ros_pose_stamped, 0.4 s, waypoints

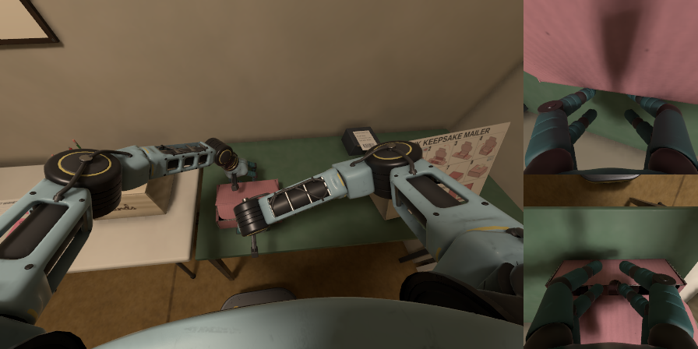R 360 -14 83, 29 -1 -96, 4 100 0, 22, tips 19 -19 131, 19 19 131, -19 19 132, -19 -19 131. L 561 -10 68, 18 -35 -92, 11 94 -33, 40, tips 19 28 131, 19 -28 131, -19 -28 131, -19 28 131. Base. Head -8 55. Camera 126 -10 703, 57 -8 -82, -14 -99 0
right_pose: {position: {x: 0.3595, y: -0.0138, z: 0.0826}, orientation: {x: 0.018, y: 0.989, z: -0.004, w: 0.145}}
right_gripper: {position: 0.0215}
right_thumb: {thumb_x: 0.0190, thumb_y: -0.0186, thumb_z: 0.1312}
right_index: {index_x: 0.0186, index_y: 0.0191, index_z: 0.1307}
right_middle: {middle_x: -0.0186, middle_y: 0.0189, middle_z: 0.1317}
right_ring: {ring_x: -0.0186, ring_y: -0.0191, ring_z: 0.1312}
left_pose: {position: {x: 0.5613, y: -0.0104, z: 0.0678}, orientation: {x: 0.037, y: 0.979, z: -0.172, w: 0.101}}
left_gripper: {position: 0.0400}
left_thumb: {thumb_x: 0.0186, thumb_y: 0.0283, thumb_z: 0.1312}
left_index: {index_x: 0.0186, index_y: -0.0278, index_z: 0.1308}
left_middle: {middle_x: -0.0186, middle_y: -0.0281, middle_z: 0.1309}
left_ring: {ring_x: -0.0186, ring_y: 0.0282, ring_z: 0.1309}
base: {forward: 0.0000, left: 0.0000, turn_left: 0.000}
head: {pan: -0.137, tilt: 0.960}

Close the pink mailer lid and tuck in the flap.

right_pose: {position: {x: 0.3787, y: -0.0148, z: 0.0860}, orientation: {x: 0.018, y: 0.992, z: -0.004, w: 0.122}}
right_thumb: {thumb_x: 0.0190, thumb_y: -0.0185, thumb_z: 0.1312}
right_middle: {middle_x: -0.0186, middle_y: 0.0197, middle_z: 0.1317}
right_ring: {ring_x: -0.0186, ring_y: -0.0203, ring_z: 0.1313}
left_pose: {position: {x: 0.5593, y: -0.0108, z: 0.0676}, orientation: {x: 0.037, y: 0.979, z: -0.173, w: 0.100}}
left_gripper: {position: 0.0404}
left_thumb: {thumb_x: 0.0193, thumb_y: 0.0280, thumb_z: 0.1318}
left_index: {index_x: 0.0186, index_y: -0.0288, index_z: 0.1318}
left_middle: {middle_x: -0.0186, middle_y: -0.0290, middle_z: 0.1308}
left_ring: {ring_x: -0.0186, ring_y: 0.0286, ring_z: 0.1308}
base: {forward: 0.0000, left: 0.0001, turn_left: 0.000}
head: {pan: -0.136, tilt: 0.960}
